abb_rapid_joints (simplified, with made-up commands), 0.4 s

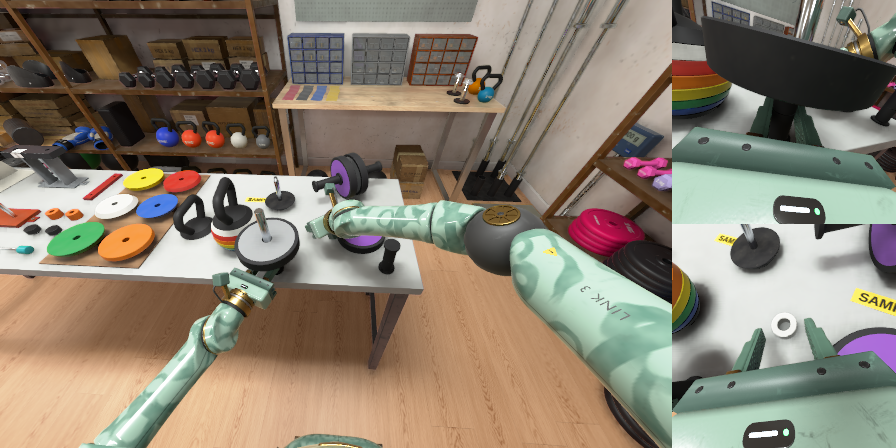R joints 84 -2 -116 54 59 -25 -121, 640 95 42, 58 46 -67, 62 -78 0, 55. L joints -5 23 -17 104 -137 -5 -23, 496 194 52, 94 -33 1, -33 -94 -1, 29. Torso joints 367. Base. Head 4 45. Camera 137 5 546, 71 5 -71, 7 -100 0
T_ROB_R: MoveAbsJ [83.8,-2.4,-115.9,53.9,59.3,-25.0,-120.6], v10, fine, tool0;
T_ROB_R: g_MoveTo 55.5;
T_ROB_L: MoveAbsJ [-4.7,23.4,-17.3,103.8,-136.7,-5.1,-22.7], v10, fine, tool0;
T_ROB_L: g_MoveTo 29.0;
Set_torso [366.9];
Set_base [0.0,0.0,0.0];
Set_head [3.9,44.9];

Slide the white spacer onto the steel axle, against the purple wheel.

T_ROB_R: MoveAbsJ [79.5,-10.9,-118.9,35.8,79.6,-18.7,-143.4], v200, fine, tool0;
T_ROB_L: MoveAbsJ [-4.7,23.4,-17.5,103.4,-136.6,-5.3,-22.5], v10, fine, tool0;
T_ROB_L: g_MoveTo 1.1;
